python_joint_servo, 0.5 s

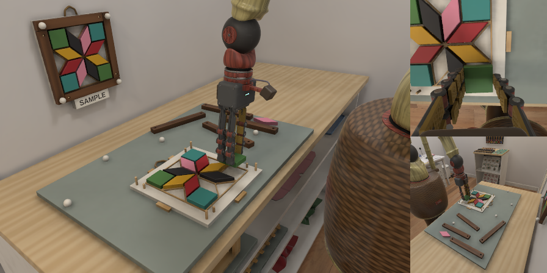R joints -15 6 42 114 19 17 -7, 406 132 89, 1 10 -99, 7 -99 -10, 48. Torso joints 293. Base. Camera 17 668 477, 59 -66 -46, -76 -65 -4
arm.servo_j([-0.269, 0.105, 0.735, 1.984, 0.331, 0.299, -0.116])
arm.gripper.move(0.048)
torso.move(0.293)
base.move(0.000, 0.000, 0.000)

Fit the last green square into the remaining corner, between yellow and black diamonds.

arm.servo_j([-0.268, 0.127, 0.747, 1.982, 0.397, 0.280, -0.182])
arm.gripper.move(0.039)
